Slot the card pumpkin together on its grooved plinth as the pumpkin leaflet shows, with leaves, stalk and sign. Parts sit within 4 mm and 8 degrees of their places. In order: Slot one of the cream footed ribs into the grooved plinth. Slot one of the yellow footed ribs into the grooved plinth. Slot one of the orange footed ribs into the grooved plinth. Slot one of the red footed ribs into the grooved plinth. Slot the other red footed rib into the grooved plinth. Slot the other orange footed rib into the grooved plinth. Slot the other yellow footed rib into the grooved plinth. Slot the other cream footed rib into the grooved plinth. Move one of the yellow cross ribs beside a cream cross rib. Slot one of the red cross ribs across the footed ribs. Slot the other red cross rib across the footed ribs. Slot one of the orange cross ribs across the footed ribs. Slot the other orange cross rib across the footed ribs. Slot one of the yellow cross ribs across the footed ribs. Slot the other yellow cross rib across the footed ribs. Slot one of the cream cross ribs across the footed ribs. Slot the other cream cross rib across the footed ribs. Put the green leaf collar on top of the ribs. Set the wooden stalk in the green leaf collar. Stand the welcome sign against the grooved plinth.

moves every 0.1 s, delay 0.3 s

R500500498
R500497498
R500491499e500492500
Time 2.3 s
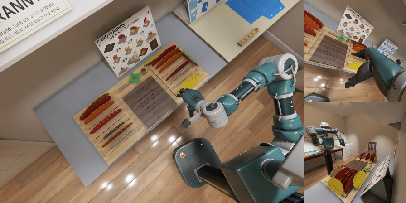C573 R539685302500600500456500590096t515488623i521606624m504606625r487607622l472604602e620638327

R499482499e500483500
R499475499e500477500
R499473498e500476500
R500473498e500476500
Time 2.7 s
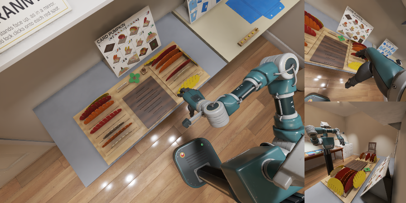C573 R540683302500600500456500590096t515488623i521606624m504606625r487607622l472604602e620637327

R500475498e500477500
R500478499e500478500
R499480499e500480501
R499486499e499483502
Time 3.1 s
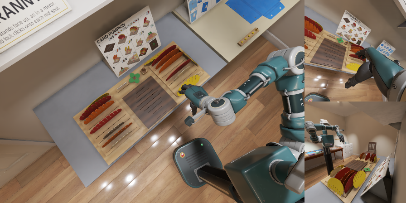C573 R540672302500600500456500590096t515488623i521606624m504606625r487607622l472604602e620627327

hold
hold
hold
hold
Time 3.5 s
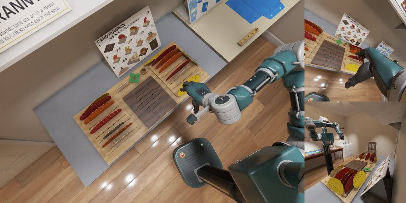C573 R539665302500600500456500590096t515488623i521606624m504606625r487607622l472604602e620618327

hold
R500499498 B501501501
B503508505
B507519512
B512533519
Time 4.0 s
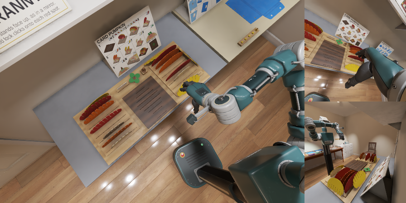C573 R539665302500600500456500590096t515488623i521606624m504606625r487607622l472604602e620618327

B517544526
B520554532
B521559536
B522563538
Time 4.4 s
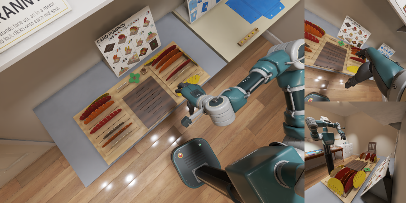C573 R531665299499600499453500588096t515488623i521606624m504606625r487607622l472604602e609618326

B522563538
B522561537
B520556534
B517549530
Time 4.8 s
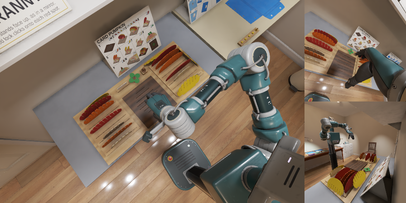C573 R498665288500600499445500583096t515488623i521606624m504606625r487607622l472604602e575618322

B514539524
B510528517
B506515509
hold
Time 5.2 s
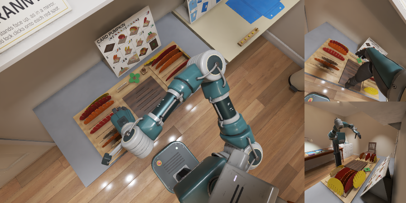C573 R467665273500600500437500578096t515488623i521606624m504606625r487607622l472604602e541618315

hold
hold
hold
hold
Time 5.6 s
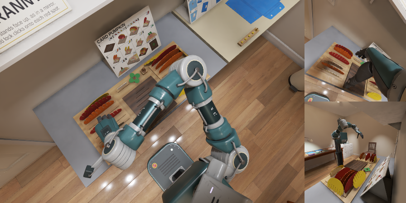C573 R457665267500600500434500575096t515488623i521606624m504606625r487607622l472604602e529618312

hold
hold
hold
hold
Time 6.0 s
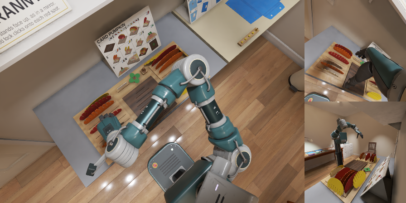C573 R458665267500600499434500575096t515488623i521606624m504606625r487607622l472604602e530618312

hold
Ri501500500r500492501l500499501
Ri502500500m501500500r500462496l502480507
Rm502500500r502437471l505448498
Ri502500500m502500500r502446450l507437471
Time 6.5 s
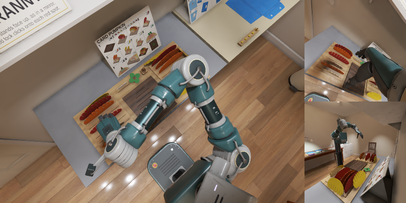C573 R458665267500600499434500575096t515488623i521606624m504606625r487607622l472604602e529618312

Rr502472451l505458452
Rr501495472
Rl501500484
Rr500501497l501500498
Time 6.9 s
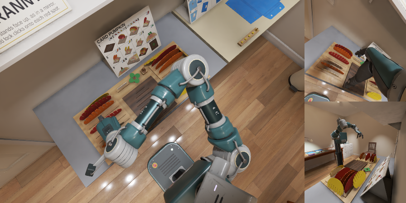C573 R458665267500600499434500575096t515488623i523605624m506606625r489541584l478543590e529618312

R499505498t500505501i500492501m500494500r500500498l500500497
R499514497t500511501i500486501m500489500
R498522497t500511501i500486501m500488500
R498526497t500513500i500489500m500488500
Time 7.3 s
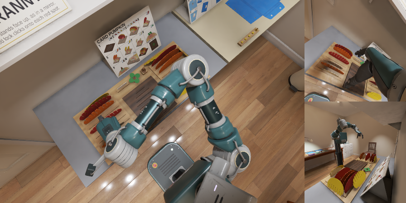C573 R458665267500600499434500575096t515488623i524605624m506606625r490540567l479539563e529618312

R498528497t500512500i500489500m500488500
R498529496t500513500i500489500m500488500
R498528496501500500500t500513500i500489500m500488500
R498528497t500512500i500488500m500488500e493512500
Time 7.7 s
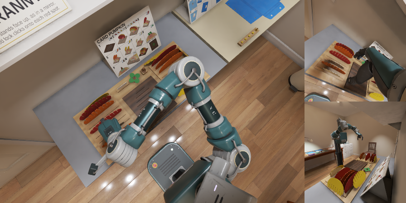C573 R457674267500600499434500576072t515502624i524588626m506591625r490540566l478539559e527622312

R498528497t500510500i500488500m500488500e493513500
R498528497t500509500i500487500m500488500e493514500
R498528497t500509500i500494500m500488500e493515500
R498529497t500510500i500494500m500495500e493514499
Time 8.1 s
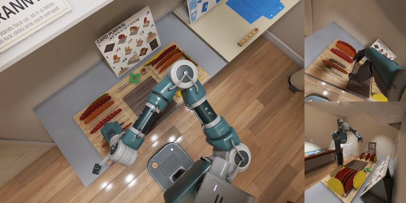C573 R456686266500600500434500575042t515517624i524574626m506576625r490540566l478539559e524627313

R498529497t500503500m500495500
R497528497501499500500t500504500
R497528497t500502499i500497499m500498499
R498528497t501509498i499495498m500496498r500500498l501500499
